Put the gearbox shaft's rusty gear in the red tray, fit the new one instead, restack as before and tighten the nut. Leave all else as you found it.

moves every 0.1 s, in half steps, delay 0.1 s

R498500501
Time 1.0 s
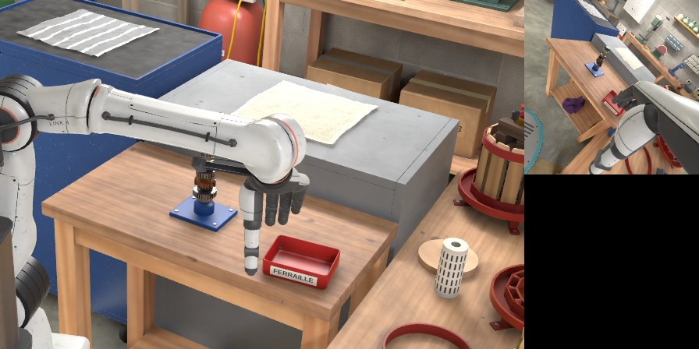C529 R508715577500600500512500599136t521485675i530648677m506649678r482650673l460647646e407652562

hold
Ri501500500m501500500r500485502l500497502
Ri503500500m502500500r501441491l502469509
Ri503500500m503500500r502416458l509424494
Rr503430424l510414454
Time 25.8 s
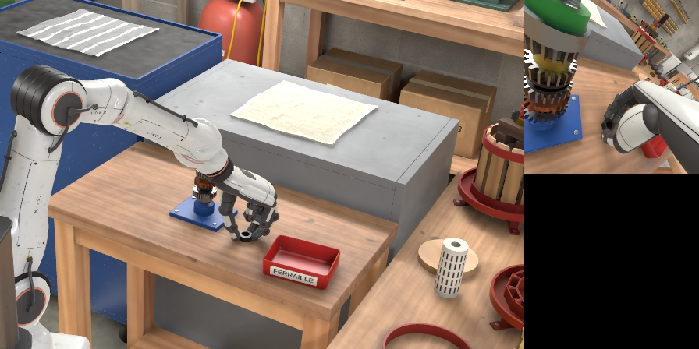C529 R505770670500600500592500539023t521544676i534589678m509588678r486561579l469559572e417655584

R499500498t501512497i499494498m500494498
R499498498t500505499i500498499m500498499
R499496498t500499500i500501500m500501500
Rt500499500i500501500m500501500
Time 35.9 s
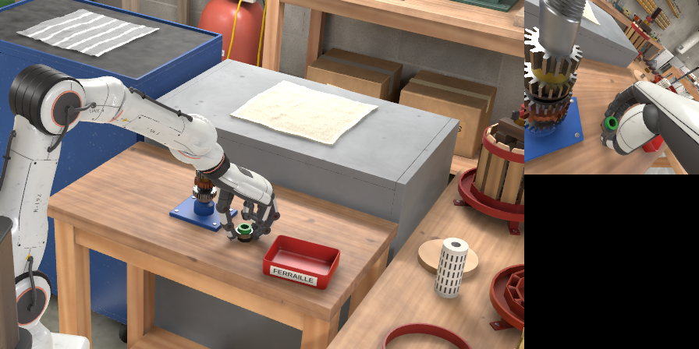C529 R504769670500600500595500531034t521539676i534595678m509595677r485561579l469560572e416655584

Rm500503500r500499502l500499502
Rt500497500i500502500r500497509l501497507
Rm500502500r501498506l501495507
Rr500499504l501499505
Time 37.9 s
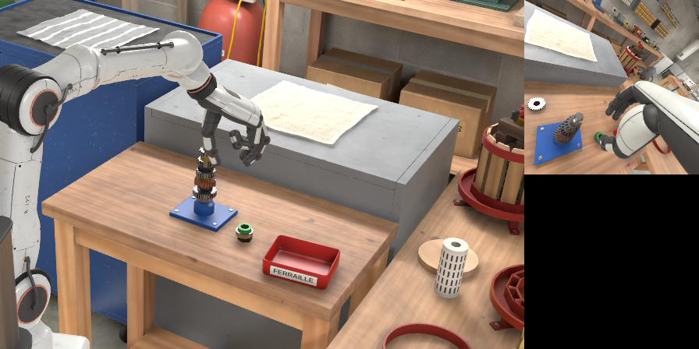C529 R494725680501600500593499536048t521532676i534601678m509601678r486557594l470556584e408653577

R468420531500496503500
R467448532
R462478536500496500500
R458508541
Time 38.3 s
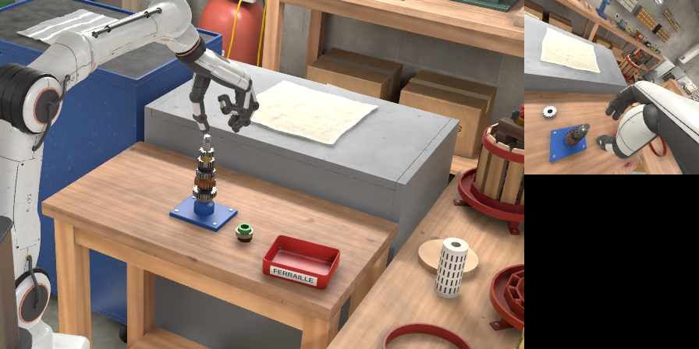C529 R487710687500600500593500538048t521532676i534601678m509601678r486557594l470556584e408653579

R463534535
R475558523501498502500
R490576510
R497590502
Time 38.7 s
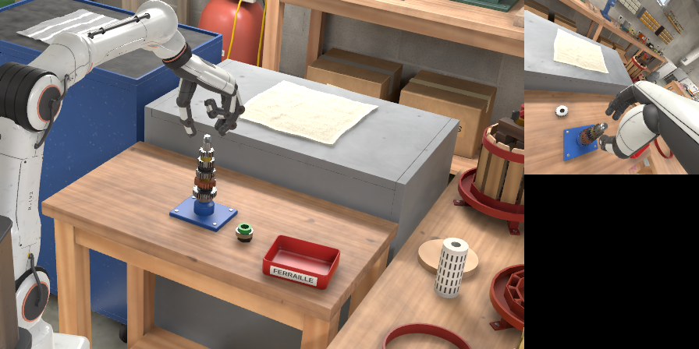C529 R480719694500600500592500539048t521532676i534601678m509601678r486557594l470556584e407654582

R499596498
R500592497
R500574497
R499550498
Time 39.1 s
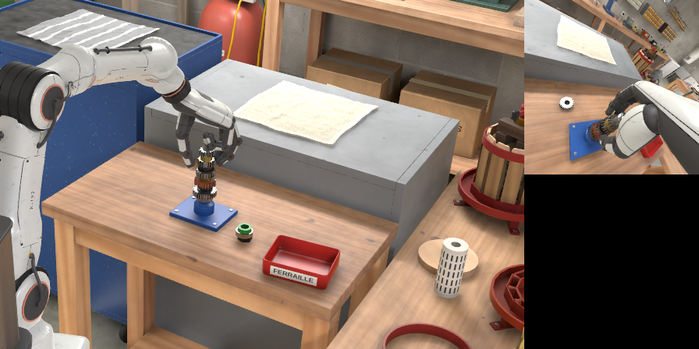C529 R480739694500600500592500540048t521532676i534601678m509601678r486557594l470556584e408654583

R499524498t500505500i500494500m500495500
R500510497t500511500i500489500m500490500
Rt500504500i499499500m500499500
Rt501513497i499496498m499495498r500501497l500500497
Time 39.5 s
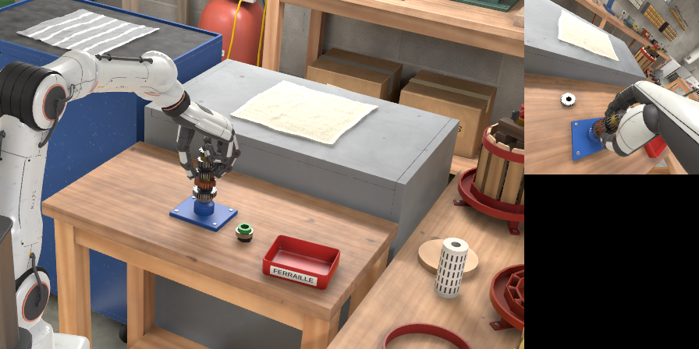C529 R480744694500600500592500540037t521538676i534595678m509597678r486557594l470556584e409654585

Rt503527492i498490496m499489495r500500496
Rt504535487i498483494m499483493r500500496l501501496
Rt503533488i498483495r500500496l501501496
Rt503535487i498480494m500480493r500500496
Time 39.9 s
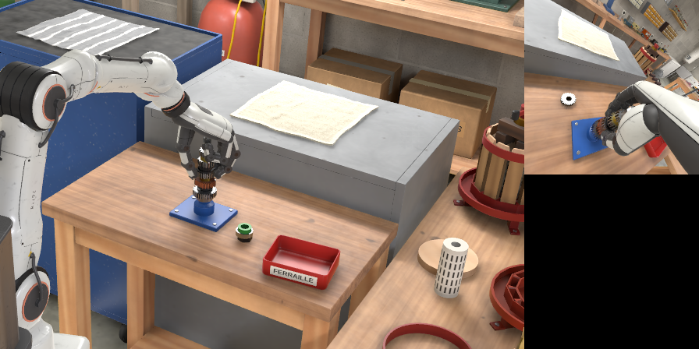C529 R480745694500600500592500540033t522541675i534596677m508597677r486557590l470556580e409654585

Ri497480495r500501496l501501497
Rr500501496l500501497
Ri497481495r500501496l500501497
hold
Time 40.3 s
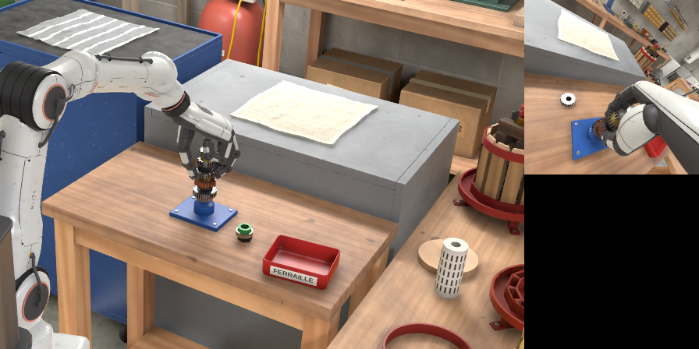C529 R480744694500600500592500540033t521541675i534595677m509596677r486558585l470558576e409654585

Rt504536487r499501497l500501497
R499492498
R499478498r499502498l500501498
R499454498
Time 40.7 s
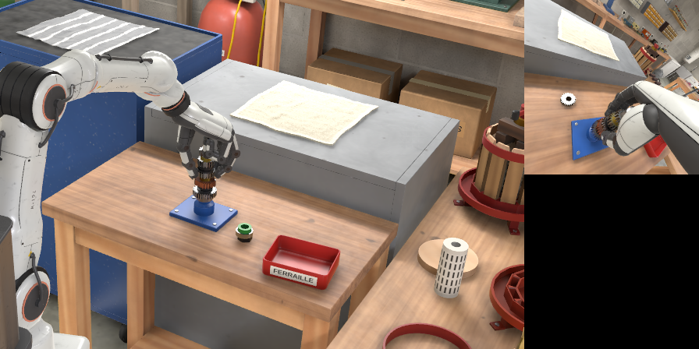C529 R480744694500600500592500540033t521541676i534595678m509597677r486558581l469559573e409654585

R499428498
R499408498r500502499
R499398498
R499408498
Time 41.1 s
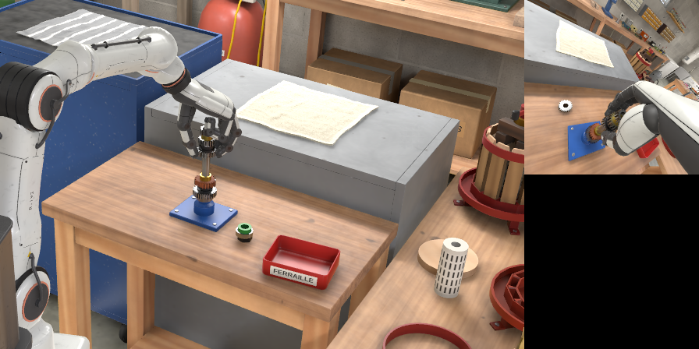C529 R480728694500600501592500539033t521541676i534595678m509596677r486560580l469559572e408654582

R499428498
R502448496
R505460494
R507468490
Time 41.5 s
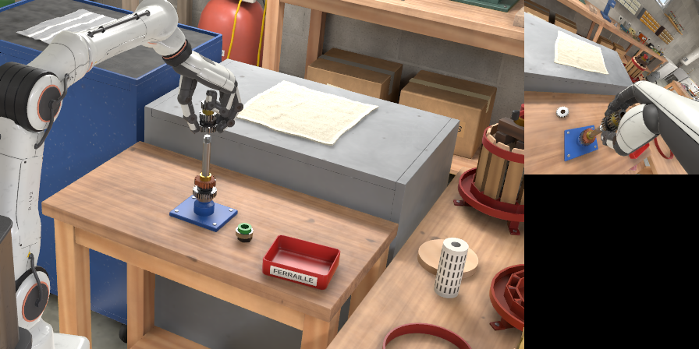C529 R480714694500600500592500539033t521541676i534595678m509596677r486561580l469559572e407654582

R512474486
R517478483500502500500
R522484479
R524492475
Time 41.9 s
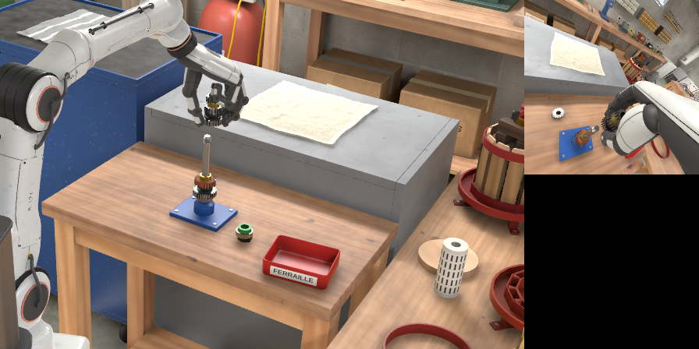C529 R483709691500600500592500539033t521541676i534595678m509596677r486561580l469559572e408653581

R527498470500502500500
R529510469499504498500
R529524471
R529540471500504500500
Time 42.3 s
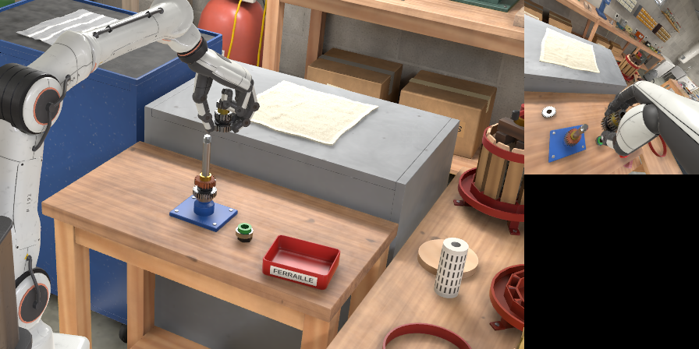C529 R489711685500600500593500537033t521541676i534595678m509596677r486561580l469559572e408653579

R530554470500504500500
R532560469500504500500
R531564467500504500500
R529560469500504497500
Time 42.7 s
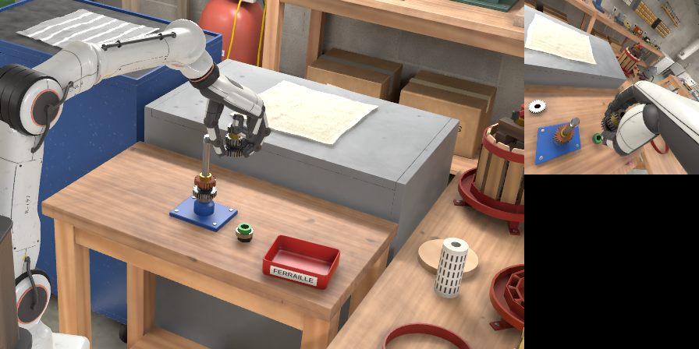C529 R496723678499600500594501535033t521541676i534595678m509596677r486561580l469559572e408653577

R526556471500504497500
R522548476
R522540479500502500500
R517532483500502500500
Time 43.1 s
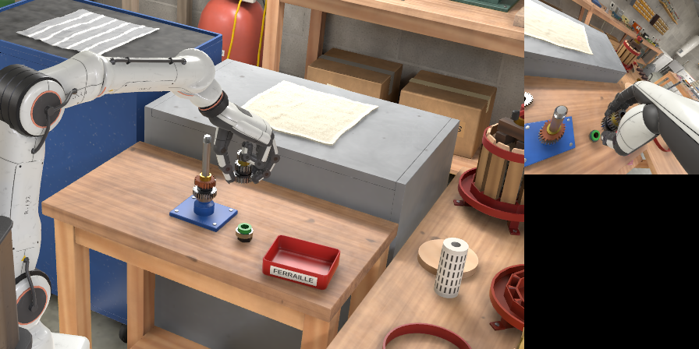C529 R502736673500600500594500533033t521541676i534595678m509596677r486561580l469559572e409653577

R512526486
R509518488500502497500
R504508492
R502502496
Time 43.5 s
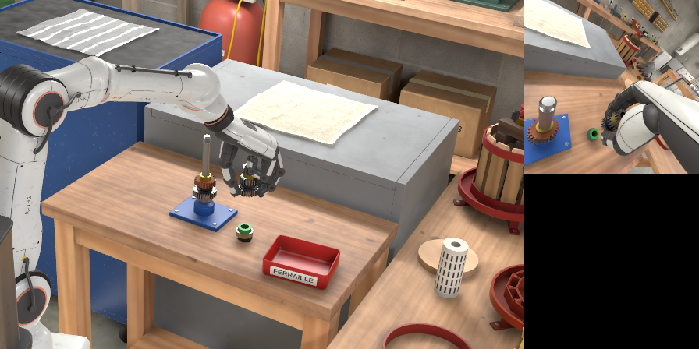C529 R505742670500600500595500532033t521541676i534595678m509596677r486561580l469559572e410653577

hold
hold
hold
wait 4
R499506498
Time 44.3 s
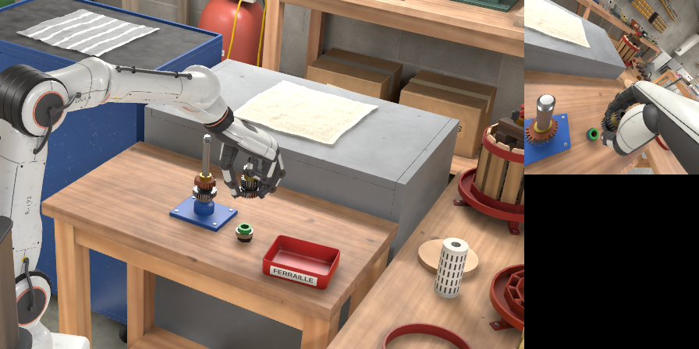C529 R505742670500600500595500532033t521541676i534595678m509596677r486561580l469559572e410653577

R496518498
R496538498
R496552498
R497562500
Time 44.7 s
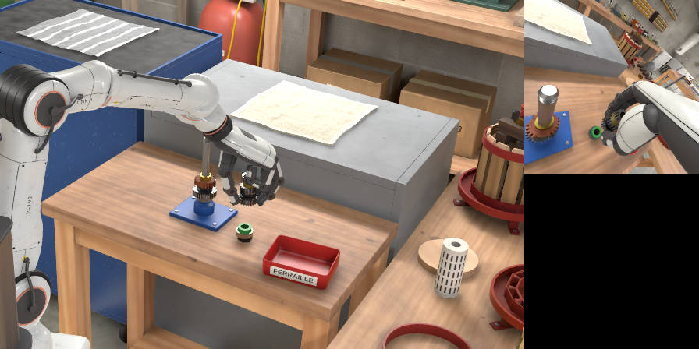C529 R504748670500600500595500532033t521541676i534595678m509596677r486561580l469559572e411653578

R497566500
R497554500
R499536498
R499520498
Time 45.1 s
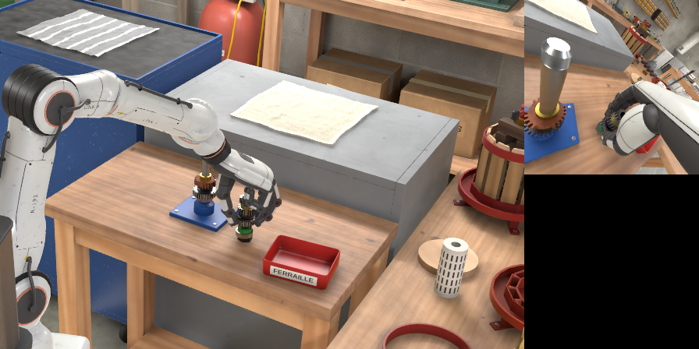C529 R504761670500600500595500532033t521541676i534595678m509596677r486561580l469559572e414654582

R499512498
R499502498
hold
hold
R499504498t501519495i498490498m499490497
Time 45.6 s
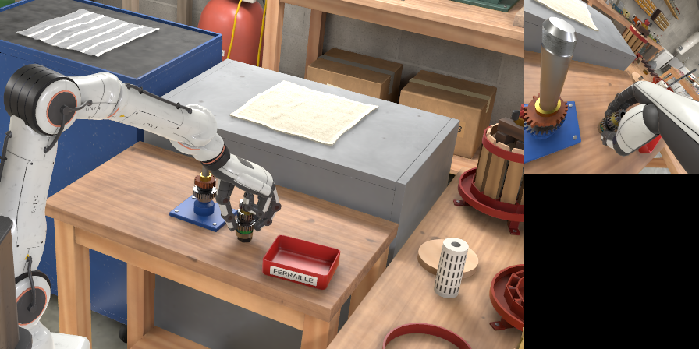C529 R504764670500600500595499532033t521541676i534595678m509596677r486561580l469559572e414655582

R499502498t500501500i500499500m500499500
Rt500499500i500501500m500501500
Rt500499500i500502500m500502500
Rt500499500i500502500m500502500
Rt500498500i500503500m500502500
Rt501494500i500505500m500505500r500499502l501498504
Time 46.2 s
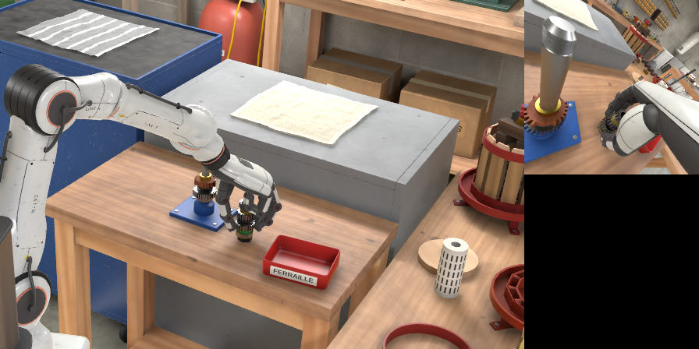C529 R504764670500600500595500532039t521538676i534597678m509599678r486561580l469559572e414655583

Rt501494500m500504500r500497509l500498504
Ri499501500m500501500r500499507l501498508
Rm500498500r500499503l501498506
Ri500499500r500500503l500500504
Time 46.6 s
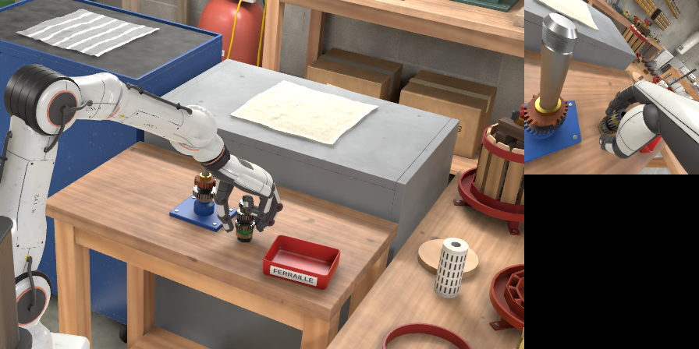C529 R504764670500600500595500532049t522532676i534602678m509603678r486558587l469557577e415655583

Rl500500502
Rr500500503l501500503
Rr500500503l501500502
Rr500500503l501500502
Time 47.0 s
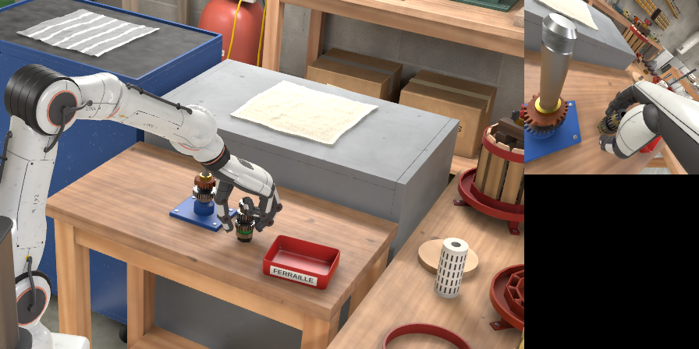C529 R504764670500600500595500532048t522532676i534601678m509601678r486558590l469556582e415655583

R499492498r500499502l500499501
R499480498r500499502
R499458498
R499432498
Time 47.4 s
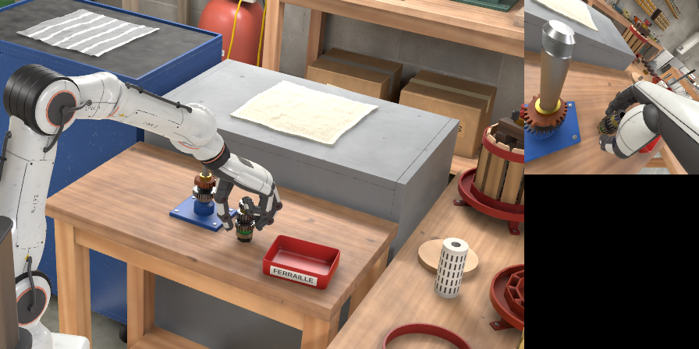C529 R504762670500600500595500532048t522532676i534601678m509601678r486558593l469555584e414655582

R500414500
R498408501
R487406510t500504500i500495500m500495500
R472412523500498500500t500509500m500491500
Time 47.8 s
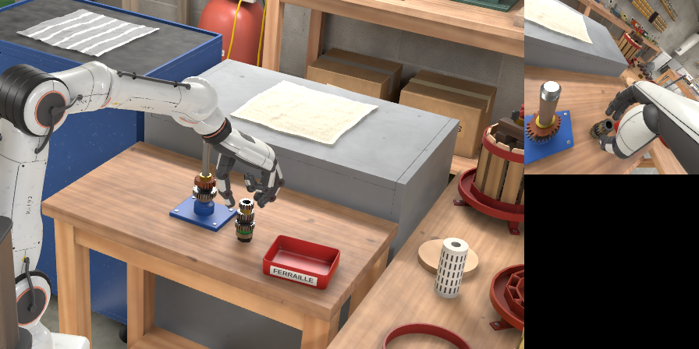C529 R504746670501600500595499532048t522532676i534601678m509601678r486557594l469555584e410653578

R462416536500496500500t500509501i500495500m500496500
R453418544500494500500t500502501i500495500m500496500
R450418547499494498500t500502500m500497500
R450420547499494498500i499499500m500498500
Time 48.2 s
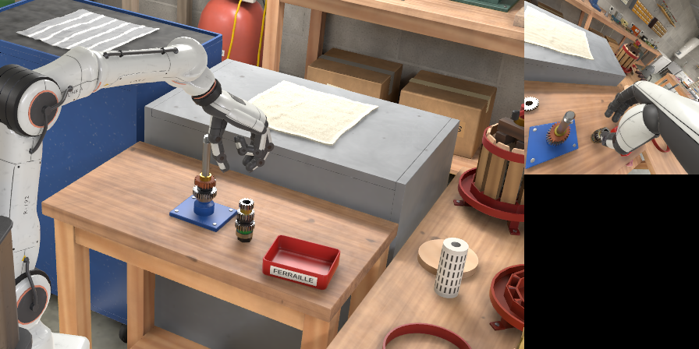C529 R497727677501600501594499534033t522540677i534595678m509595678r486557594l469555584e408653576

R453426544500494500500t500507498i499498499m500497499r500500497l501501498
R459440538t499500500i500499500m501500500r500499500l501500500
R463464535503496500500t500503500i500498500m500498500r500500499l501500499
R465492533502496499500t500505499i500497499m500497499r500501496l500501497
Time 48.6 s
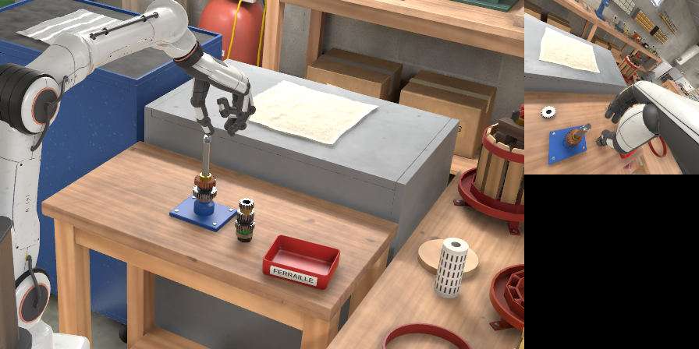C529 R487711687502600500593498537026t522543676i533592677m509591677r486557592l470556583e407653579

R470518527t500499500i500500501m500500501r500500501l500500501
R479540518501498502500t500497501i500501501m500502501
R490562510r500500503
R497580502r500500501
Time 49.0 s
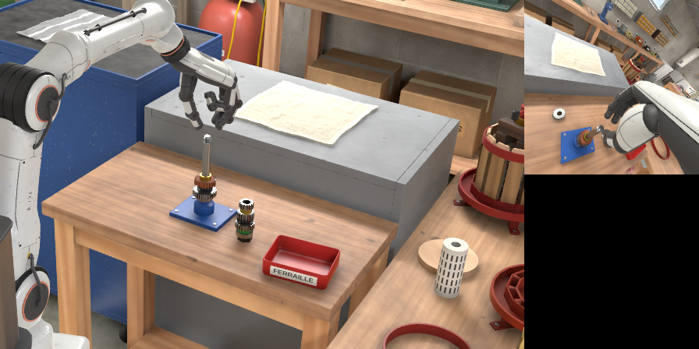C529 R480714693503600501592497539026t521543676i534591678m509591678r486557593l470555584e407653581

R499592498
R500594497
R500586497
R499572498
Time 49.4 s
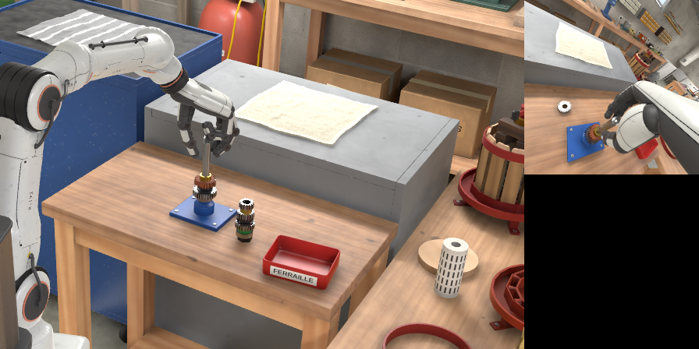C529 R480733694502600501592497539029t521541677i533591678m509592678r486557594l470555585e407654582

R499546498
R500528497
R502514499t500506500i500494500m500494500
hold
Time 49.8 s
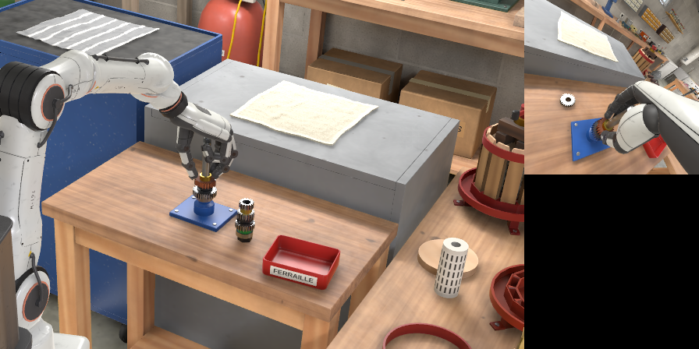C529 R480745694502600501592497539029t521541677i533591678m509592678r486557594l470555585e408654584

R499500498t500506500i500498500m500494500
Rt500501499i500497499m500499499
R498502497t500505498i499495498m500497498r500500499l500501499
Rt500507498i499494499m500496498r500500496l501501496
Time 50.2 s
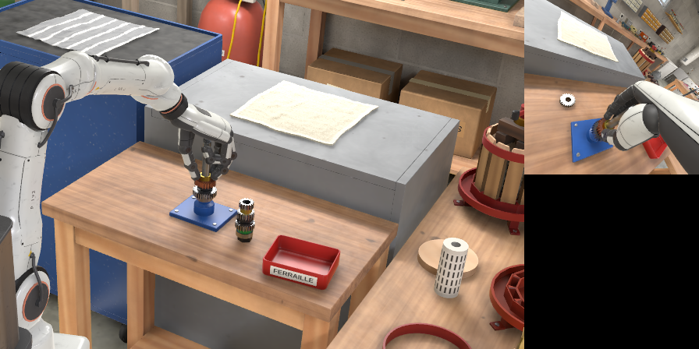C529 R480745694503600501592497539020t522546677i534588679m509588679r486557594l470555585e408654584

Rt500508498i499495499m500495498
Rt501509498r500500496l501501496
Rt501510497i499494498m499494498r500500496l501501496
Rt501511497r500500496
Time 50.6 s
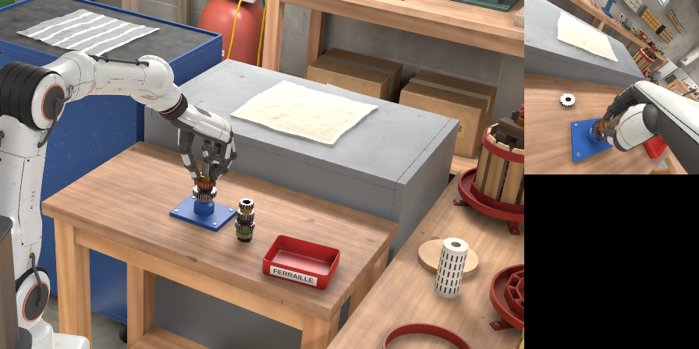C529 R480745694503600502592497539018t521547676i533586678m509587678r486557590l470556580e408654584

Rr500501496l500501497
R499494498r499501496l500500497
R499482498
R499456498r499501496l500501497
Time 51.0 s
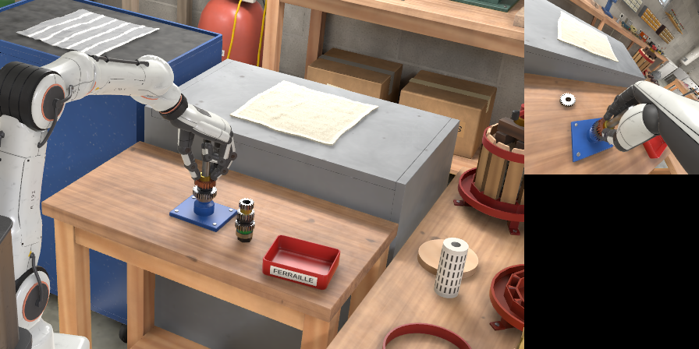C529 R480745694503600501592497539018t522547676i533586678m508587678r486558584l470558576e408654584

R499428498
R499408496
R500400497r500502499l500501499
R499404498
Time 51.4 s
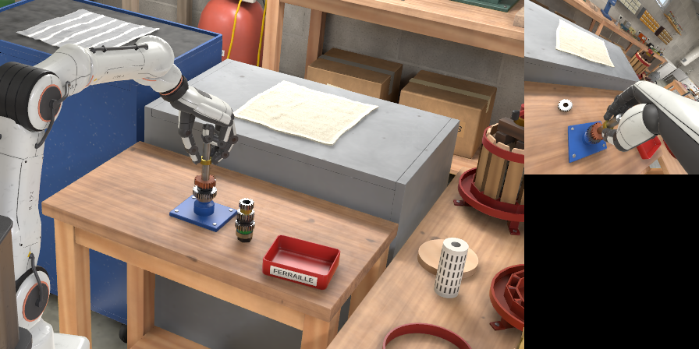C529 R480732694503600502592497539018t522547676i533586678m508587678r486558581l469559573e407654582

R498408501
R498422511t500509498r500502499
R500446527
R499472546
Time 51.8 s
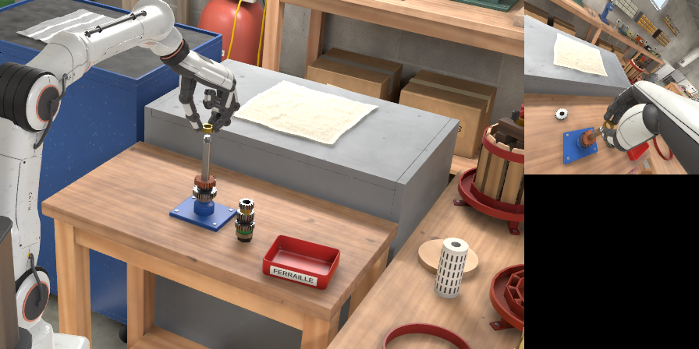C529 R480712695503600502592497539018t521547676i533586678m508587678r486560580l469559573e407654582

R498494561
R499520566
R500548560
R499572553t501511497
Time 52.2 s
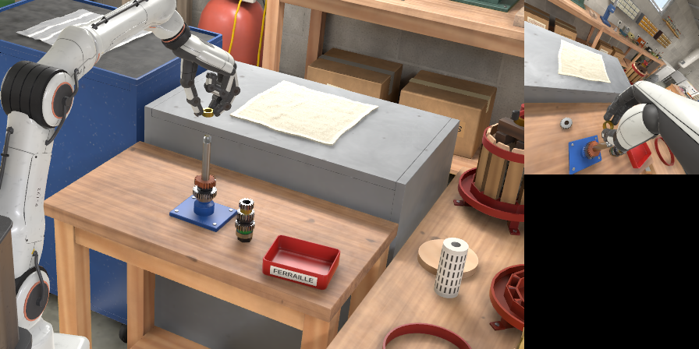C529 R480711707502600501592498539018t521547677i533585678m508587678r486561580l469559573e411657593

R499586553
R499594553
R499594553
R500588550
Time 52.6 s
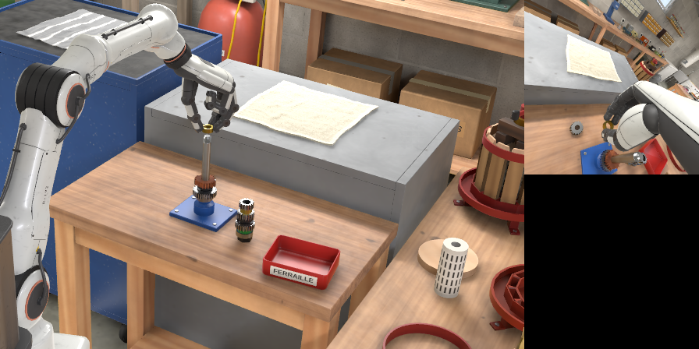C529 R480729719502600500592498539018t521547677i533585678m508587678r486561580l469559573e414662604

R498584548
R499566536
R499544523
R501522512
